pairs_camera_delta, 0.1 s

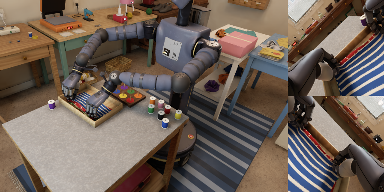R -395 12 1142, -13 87 48, -41 39 -82, 0, tips 15 43 122, 20 57 126, 4 56 125, -12 50 122, -27 53 110. L -261 88 1052, -19 84 51, 76 -21 62, 0, tips 16 -45 122, 21 -58 125, 4 -56 124, -13 -52 122, -27 -53 109. Base. Camera 1525, 7 -80 -59

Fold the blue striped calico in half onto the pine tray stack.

R: position x=+1 y=-1 z=+2 grip=+8 thumb thumb_x=+0 thumb_y=-10 thumb_z=+1 index index_x=+1 index_y=+6 index_z=-1 middle middle_x=+0 middle_y=+8 middle_z=+0 ring ring_x=+0 ring_y=+10 ring_z=+0 little little_x=-1 little_y=+12 little_z=+0 | L: position x=+3 y=-1 z=+1 grip=+9 thumb thumb_x=+0 thumb_y=+13 thumb_z=+2 index index_x=+0 index_y=-5 index_z=+0 middle middle_x=+0 middle_y=-8 middle_z=+1 ring ring_x=+0 ring_y=-11 ring_z=+0 little little_x=-1 little_y=-11 little_z=+0 | base forward=+0 left=+0 turn_left=+0.0
